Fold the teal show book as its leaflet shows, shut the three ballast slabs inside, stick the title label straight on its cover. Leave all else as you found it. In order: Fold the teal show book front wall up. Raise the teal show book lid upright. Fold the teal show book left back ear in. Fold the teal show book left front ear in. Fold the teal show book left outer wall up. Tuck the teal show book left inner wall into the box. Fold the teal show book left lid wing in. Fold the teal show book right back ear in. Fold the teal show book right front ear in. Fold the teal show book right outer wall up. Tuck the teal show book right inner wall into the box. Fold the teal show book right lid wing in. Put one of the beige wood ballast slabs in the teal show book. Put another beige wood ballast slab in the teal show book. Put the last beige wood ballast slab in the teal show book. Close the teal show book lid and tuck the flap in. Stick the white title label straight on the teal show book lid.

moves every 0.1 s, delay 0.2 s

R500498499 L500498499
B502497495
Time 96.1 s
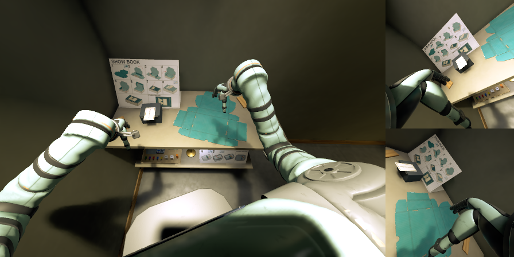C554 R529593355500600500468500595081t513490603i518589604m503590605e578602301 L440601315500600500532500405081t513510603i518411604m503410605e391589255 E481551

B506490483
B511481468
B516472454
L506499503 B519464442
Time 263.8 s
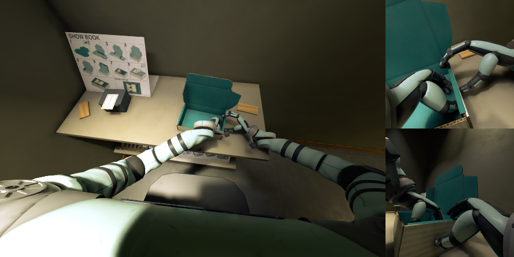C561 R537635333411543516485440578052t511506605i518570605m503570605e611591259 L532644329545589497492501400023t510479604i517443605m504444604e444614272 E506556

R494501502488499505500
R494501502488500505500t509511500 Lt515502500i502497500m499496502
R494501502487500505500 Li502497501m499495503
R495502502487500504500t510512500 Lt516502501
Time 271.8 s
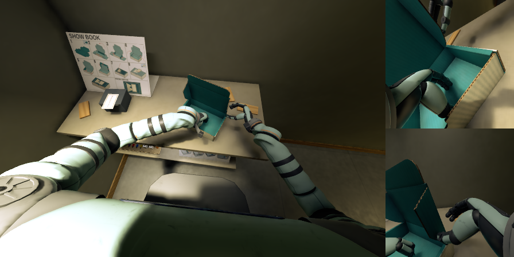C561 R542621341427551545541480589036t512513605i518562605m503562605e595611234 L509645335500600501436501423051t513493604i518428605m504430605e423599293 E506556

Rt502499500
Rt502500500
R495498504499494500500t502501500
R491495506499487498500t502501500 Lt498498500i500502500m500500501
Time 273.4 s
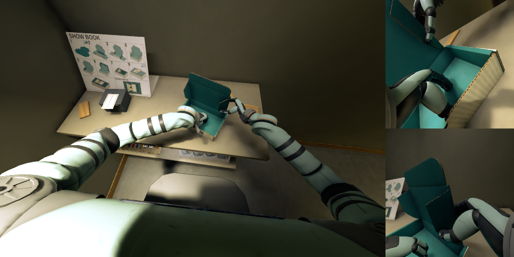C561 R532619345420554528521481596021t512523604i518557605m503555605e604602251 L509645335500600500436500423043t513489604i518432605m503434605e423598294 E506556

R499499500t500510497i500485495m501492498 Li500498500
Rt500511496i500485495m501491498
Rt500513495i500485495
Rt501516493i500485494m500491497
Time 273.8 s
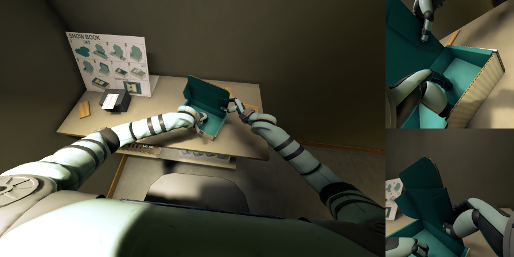C561 R532619346420554528521482596003t513534601i517550603m504550603e604603251 L509645335501600500436501423044t513489604i518432605m503432605e423598293 E506556

Rt501517493i500485494m500491497
hold
Rm500491496
hold
hold
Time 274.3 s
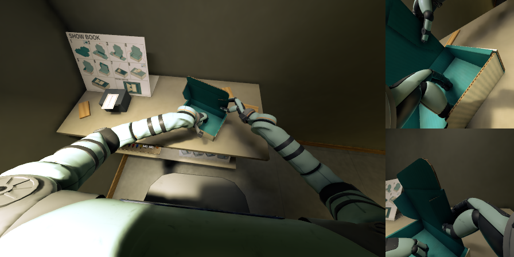C561 R532619346420554528521481596003t512533602i518548604m503548604e604603251 L509645335500600500436501423044t513489604i518432605m503432605e423598293 E506556

R499500500t500512495i499490496m501494497
R500500499t500503499i500498499m501499499
R501500498t500499500i500501500m500501500
R501500498t500498500i501501500m500501500
R504500497t500497500i500501500m500501500
R507500495t500498500i500500499m500501500
R509500495t500494500i500505499m500507499
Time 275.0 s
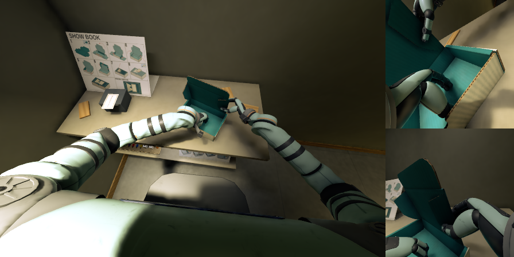C561 R532619345420554528521481596008t513531603i518552605m503550605e604602250 L509645335501600500436501423044t513489604i518432605m503432605e423598293 E506556

R510500495500501500500t500489501i500509500m500510499
R512502495501507501500t500487501i500510500m500511499
R517504493501513502500t500492501i500508500m500506500
R523500487501510501500t500497500i500502500m500501500e497509469
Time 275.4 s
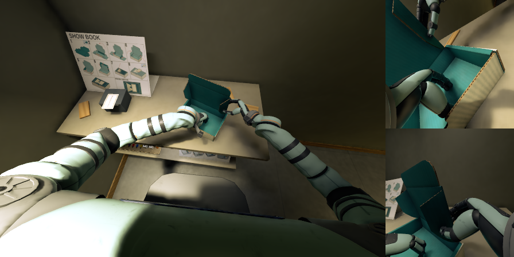C561 R536619343421554528521481596022t513524603i518559605m503557605e607601248 L509645335500600500436501423044t513489604i518432605m503432605e423598293 E506556

R527495481500504500500t500501500i500497500m500498500
R526488479m500498501
R522483481m500499501
R512488489
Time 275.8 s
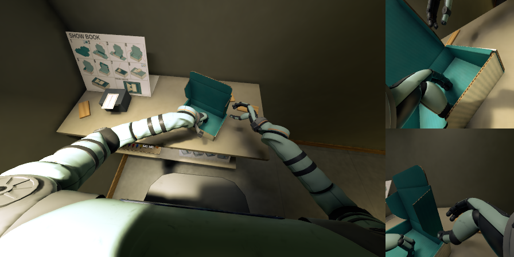C561 R546618337424552539534481592035t513516604i518564605m503562604e607604235 L509645335500600500436501423044t513489604i518432605m503432605e424598294 E506556

hold
R499499501
hold
R500500503500500499500t500496501i500503501m500504500 L498509500
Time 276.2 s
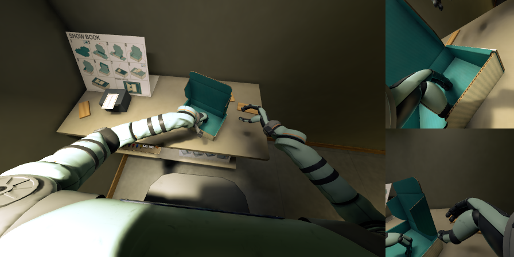C561 R552614332424552539534481592032t513517604i518562605m503561605e613599229 L509645335500600500436501423044t513489604i518432605m503432605e423598294 E506556

R505503509497500494500t500491501i500509501m500509500 L499497502
R509505515493501488500t500486500i500514500m500514500 L501482505e500491508
R511504518492501486500t500483500i500517500m500517500 L501463504e499485513
R512504517492501485500 L496453498t500503500i500498500m500498500e494484512
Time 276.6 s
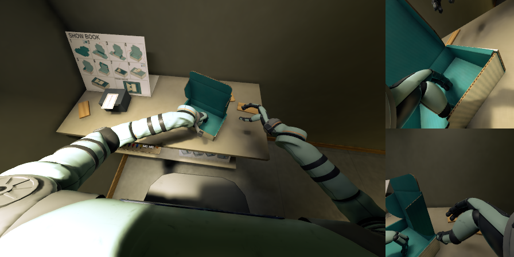C561 R554615334428558537533482593043t513512605i518567606m503567606e614597231 L509643335500600500436500423047t513490604i518431605m503431605e423598293 E506556

R512504516492501485500 L482460494501497499500t500508500i500493500m500493500
R511504516492501485500 L466471494501495499500t500513500i500488500m500488500
R510505517492500485500 L456482494501494499500
R510505518492500485500 L450490495501492499500
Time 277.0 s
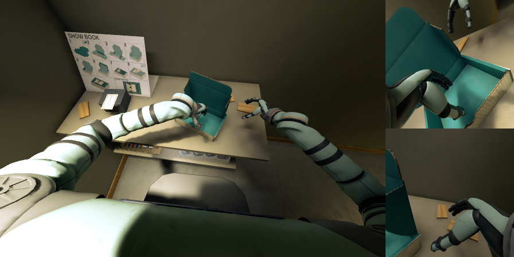C561 R560619341443577530531487594072t513497605i518582606m503582606e617592242 L504626335501600501438501421056t513495604i518426605m503426606e419592297 E506556

R511505518492501485500 L448493495501492499500
R511506517492501485500 L449493494501492500500
R511506517492501485500 L449492494501492500500
R512506517493501485500 L449492494501492499500
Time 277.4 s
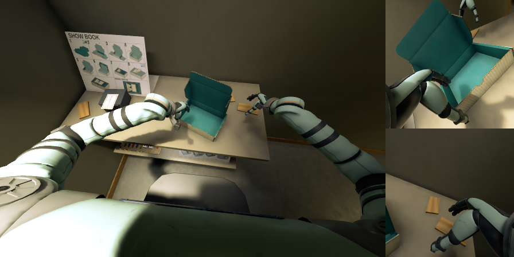C562 R566622349462590519529492595073t513497605i518582606m503582605e617586254 L483622333502600503447504415073t513504604i518418605m503418606e401589289 E506556

R512505517493501485500 L449493494502492499500
R511506517492501485500 L449493495502493500500
R511506518492501485500 L449493495501493500500
R510506516493501486500 L454493495501493499500
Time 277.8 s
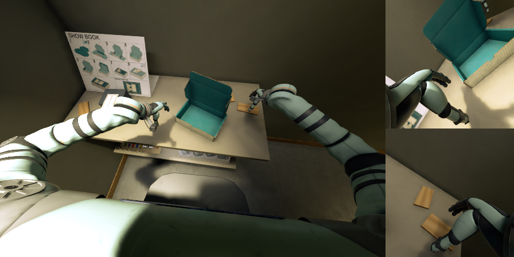C561 R572626357484598509529496596073t513497605i518582606m503582605e613583266 L460619331503600506458507410073t513504604i518418605m503418606e384581277 E506556

R506503509496500491500 L472495496501495500500
hold
hold
L501499499500500500500
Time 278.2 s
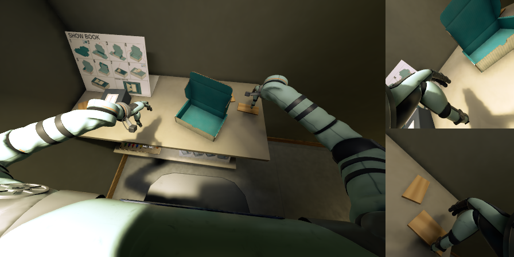C561 R576628363500600500529500596073t513497605i518582606m503582605e608581275 L445616329503600508465509407073t513504604i518418605m503418606e372569265 E506556

hold
hold
hold
hold
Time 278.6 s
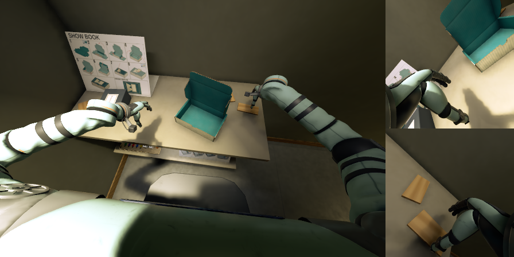C562 R576628363500600500529500596073t513497605i518582606m503582605e607581275 L444617329503600508465509407073t513504604i518418605m503418606e372569264 E506556

R501498499 L501499499
R502498498
L501499499
R500499498
hold
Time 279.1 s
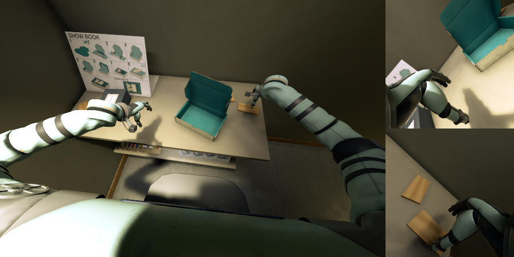C562 R576628362500600500529500596073t513497605i518582606m503582605e607581275 L445617329503600508465509407073t513504604i518418605m503418606e372569264 E506556

hold
R500515499
R501531499500499500500
R501532498
